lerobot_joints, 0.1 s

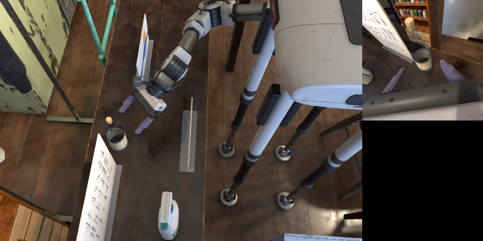R joints -71 72 -76 100 -139 63 40, -130 586 128, -53 61 -59, 76 65 -1, 87. Torso joints 512. Camera -595 391 1048, 46 3 -89, 6 -100 0
{"j1.pos": -71.1, "j2.pos": 71.6, "j3.pos": -75.9, "j4.pos": 100.2, "j5.pos": -138.5, "j6.pos": 62.6, "j7.pos": 39.9, "grip.pos": 79, "t1.pos": 512.1}

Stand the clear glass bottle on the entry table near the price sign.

{"j1.pos": -74.6, "j2.pos": 71.2, "j3.pos": -76.2, "j4.pos": 93.9, "j5.pos": -139.1, "j6.pos": 59.3, "j7.pos": 38.4, "grip.pos": 79, "t1.pos": 512.0}
